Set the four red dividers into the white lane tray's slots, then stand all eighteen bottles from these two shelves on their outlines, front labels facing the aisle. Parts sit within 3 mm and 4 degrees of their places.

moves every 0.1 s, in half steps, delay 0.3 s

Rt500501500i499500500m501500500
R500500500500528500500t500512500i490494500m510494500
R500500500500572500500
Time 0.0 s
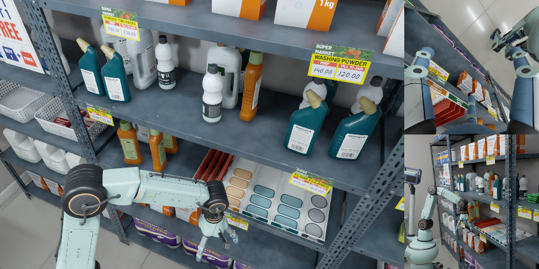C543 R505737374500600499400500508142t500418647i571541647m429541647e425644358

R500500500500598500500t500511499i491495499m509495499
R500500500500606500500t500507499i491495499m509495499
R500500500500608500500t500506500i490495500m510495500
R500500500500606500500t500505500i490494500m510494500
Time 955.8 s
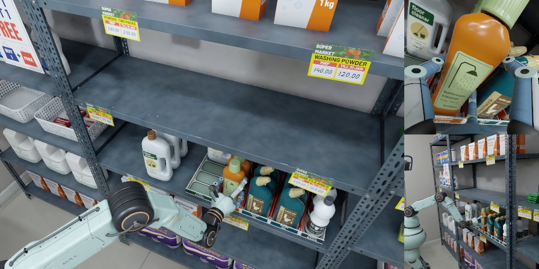C543 R529729428552500585585503448094t500442648i545529647m455529647e450659357

R500488500
hold
hold
hold
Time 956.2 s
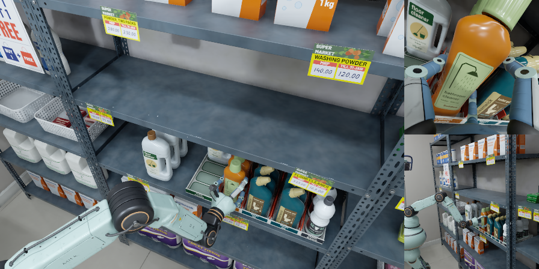C543 R530729428553500585585503447094t500444648i545531647m454530647e450658357

hold
hold
hold
R500492498
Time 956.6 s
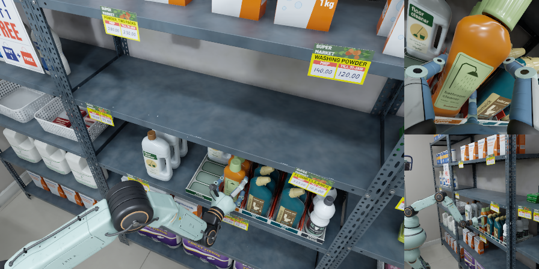C543 R530728428552500585585502448094t500444648i545531647m454530647e450658357

R498488498
R496480498
R496472498500500498500
R493460491
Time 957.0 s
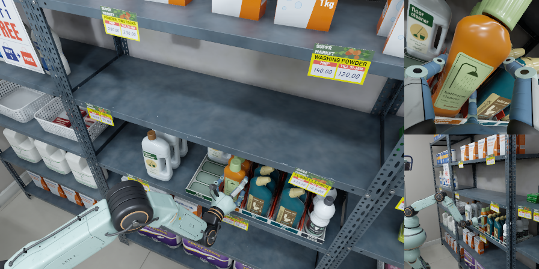C543 R530728428552500585585502448094t500444648i545531647m454530647e449658356

R488454483500500498500
R479464470
R468482460
R460494461
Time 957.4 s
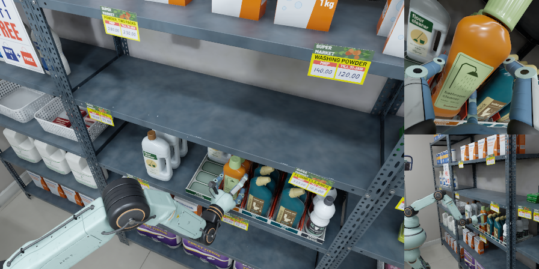C543 R529722427552499585585501448094t500444648i544531647m454530647e448653355

R451500470
R441504486
R434502499502498500500
R422504514
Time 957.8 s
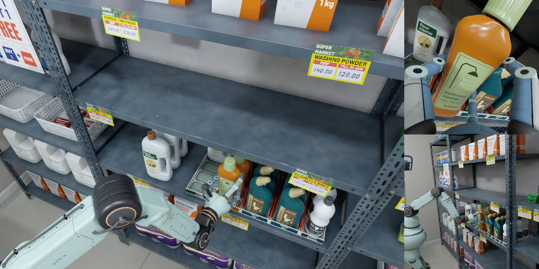C543 R522717419553499585585501447094t500444648i544531647m454530647e445645352

R413504525500498500500
R404504534
R399504539
R399504541
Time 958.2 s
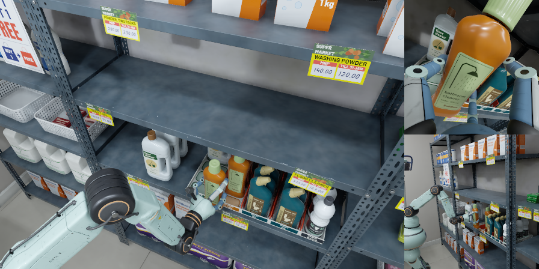C543 R507718418552498585585501448094t500444648i544531647m454530647e441641354

R403504544
R403504544
R400504545
R398504545
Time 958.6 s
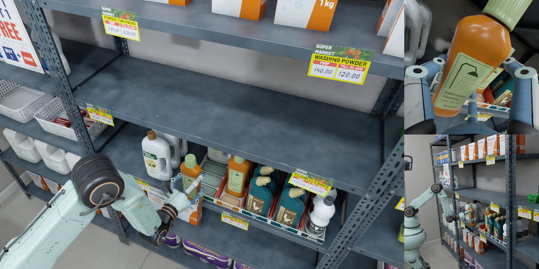C543 R486720427552499586586501448094t500444648i544531647m454530647e432638363

R398504545
R400504545
R402504546
R402506546500498500500
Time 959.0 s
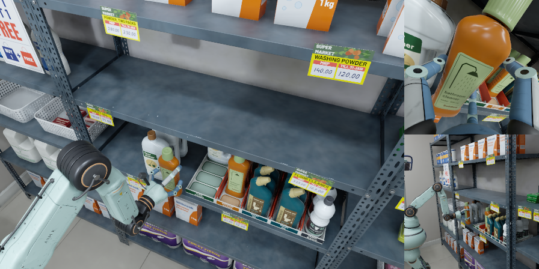C543 R464721437552499586586501448094t500444648i544531647m454530647e420637374

R402506550
R410504554
R417502559
R432502567
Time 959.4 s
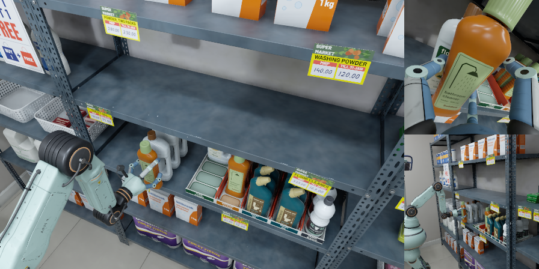C543 R442722447551499586586501449094t500444648i544531647m454530647e405637385

R448502575
R466502587
R481502599
R495502602
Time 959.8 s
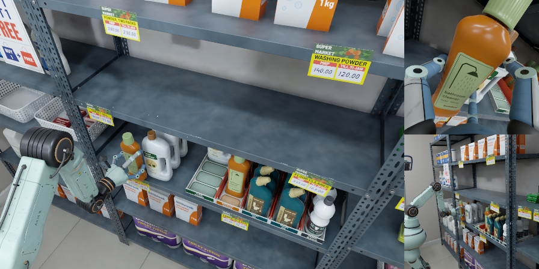C543 R424724461551498586586501449094t500444648i544531647m454530647e390640392

R503500605500496502500
R509500604
R509500600
R510500596
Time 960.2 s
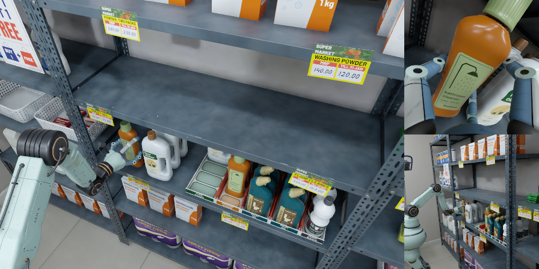C543 R419725482551498586586501449094t500444648i544531647m454530647e384645396

R510500590
R509506565
R508512541
R506516519
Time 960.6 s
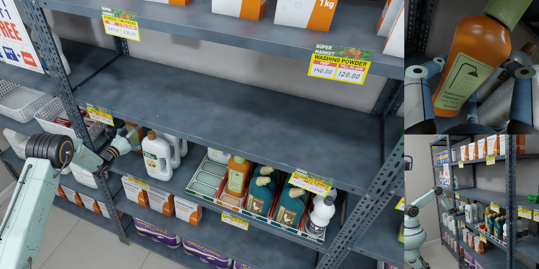C543 R421725505550499586586502450094t500444648i544531647m454530647e384655402

R504516502
R502510498
hold
hold
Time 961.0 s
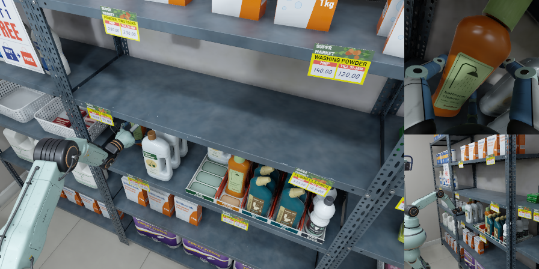C543 R422728515550499587587502450094t500444648i544531647m454530647e384663405

hold
hold
hold
hold
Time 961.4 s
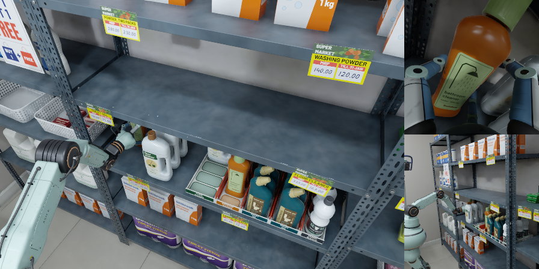C543 R422730515550499587587501450094t500444648i544531647m454530647e385664405

Rt500482498i511506500m491505501
Rt500475495i513507499m489506500
Rt500471492i516509498m486508499
R500504498500500500500t500481495i513507498m488507498
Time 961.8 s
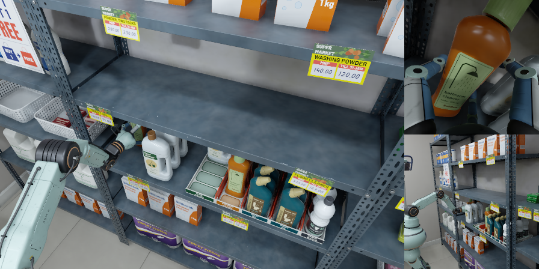C543 R422730515550499587587501450094t500444648i544531647m454530647e385664405

R500506500t500503501i508502500m491504499
Rt500513504i505499501m493502500
Rt500515504i505499501m494501500
Rt500509502i504500500
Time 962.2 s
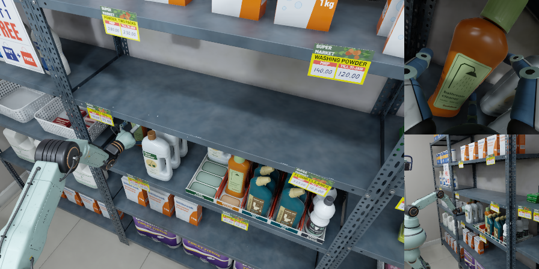C543 R422729515550498587587502450129t500419643i557538646m443536647e385664405

Rt500505501
Rm500499500
Ri501500500
hold
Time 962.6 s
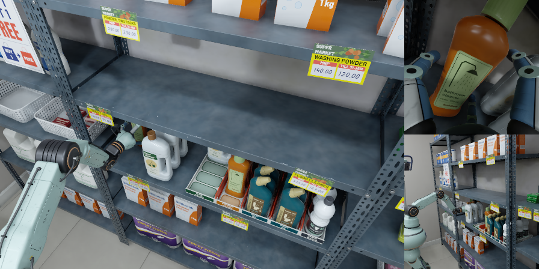C543 R422730515550498587587502450134t500430646i566539647m432540647e385665405

hold
hold
hold
hold
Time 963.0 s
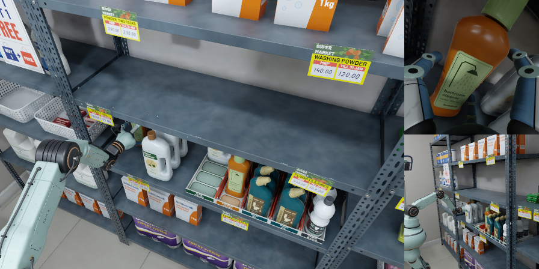C543 R422730515550498587587502450133t500432647i568539646m433539647e385665405

hold
hold
hold
R488500477
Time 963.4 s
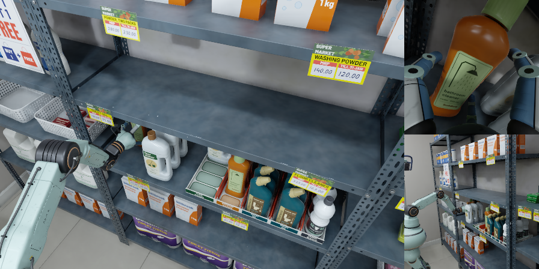C543 R422730515550498587587502450133t500433647i568539646m433539647e385665405

R477500451
R472498428
R472498410500502500500
R481498397
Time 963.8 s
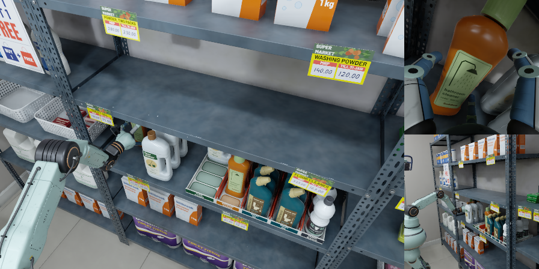C543 R421730513550498587587502450133t500433647i568539646m433539647e384663405

R494498393500504498500
R504498390
R514498393500504500500
R529498403
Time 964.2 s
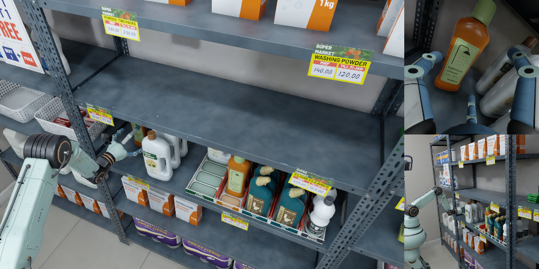C543 R416730494550499587587502450133t500433647i568539646m433539647e382653401

R542498412500504500500
R563500422
R578500430
R589500437
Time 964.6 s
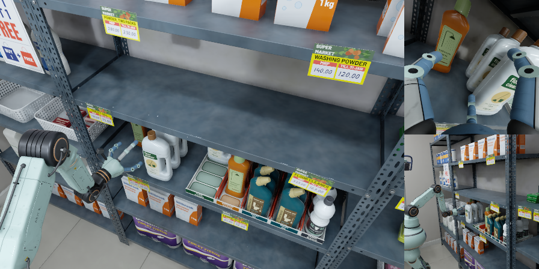C543 R418729471552499586586502448133t500433647i568539646m433539647e385646397

R595500442
R596500446
R596500448
R598500448500500502500
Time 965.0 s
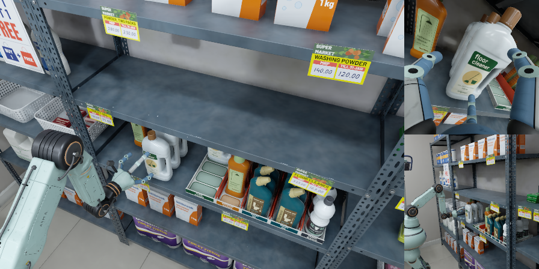C543 R434729455553499585585502447133t500433647i568539646m433539647e398644392

R598500450
R598500452
R600500453500502500500
R600500453
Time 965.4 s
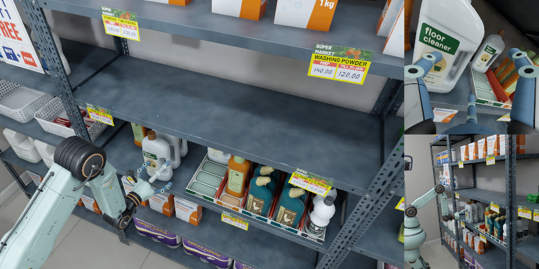C543 R456729443553499585585502447133t500433647i568539646m433539647e416644383

R600500453
R600500453
R600500455
R599500457
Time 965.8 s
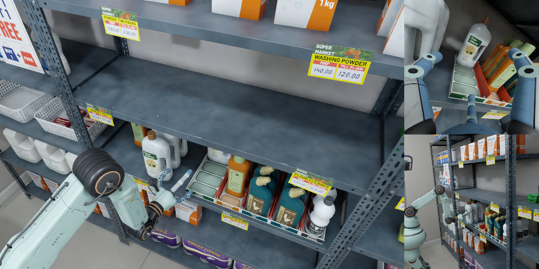C543 R478729433553499585585502447133t500433647i568539646m433539647e431645372

R599500459
R600500465
R595500476
R575498492500502502500
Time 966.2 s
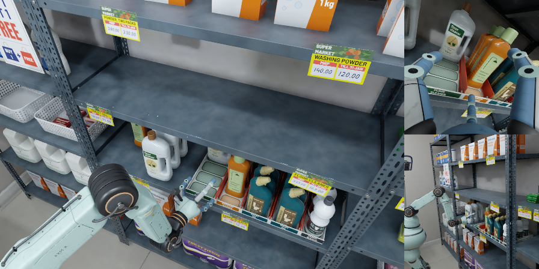C543 R500729422553499585585502447133t500433647i568539646m433539647e442647360

R552500504
R523500507
R506500503
hold
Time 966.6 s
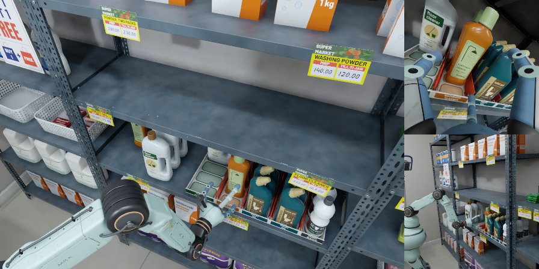C543 R520729417553500585584502447133t500433647i568539646m433539647e449653353

hold
hold
hold
Rt500495500i495497500m504497500
hold
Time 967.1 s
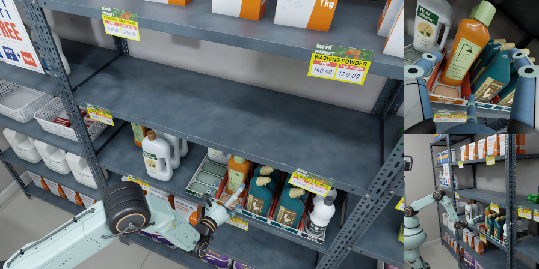C543 R523729418554500584584502446133t500433647i568539646m433539647e449654353

hold
Rm501500500
Rt500499500
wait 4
R512500519
R524502541
R530502556
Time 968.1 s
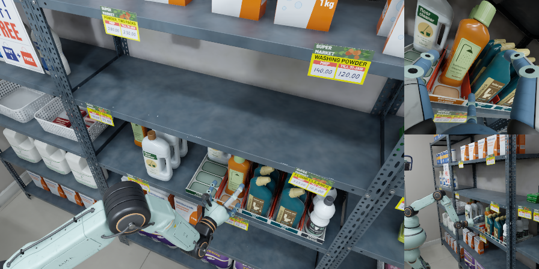C543 R523729418554500584584502446130t500427647i563536646m437537647e449654353

R532502558
R530500554
R529500547
R526500541
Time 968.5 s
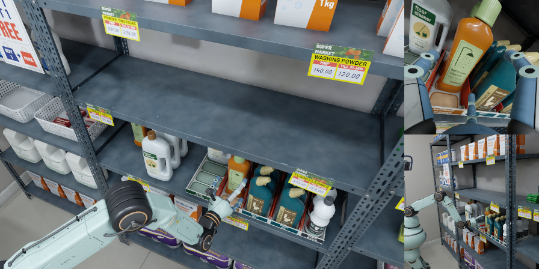C543 R528729425554500584584502446130t500427647i563536646m437537647e449657356

R520500534
R512498519
R504500504
hold
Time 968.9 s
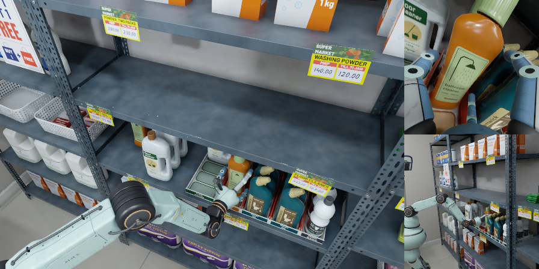C543 R534730436554500584584502446130t500427647i563536646m437537647e450663361

hold
Rt500508500i491495500m507496500
Rt500516502i485491502m515491502
Rt500516502i485491502m515492502
Rt500514500i487492500m513492500
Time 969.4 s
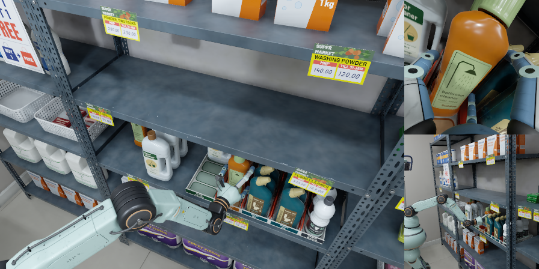C543 R536729439554500584584502446130t500427647i563536646m437537647e450665361

Rt500514500i489493499m509495499
Rt500515499i489492498m509494498
Rt500520499i488489498m510491498
Rt500525498i487485498m511488498
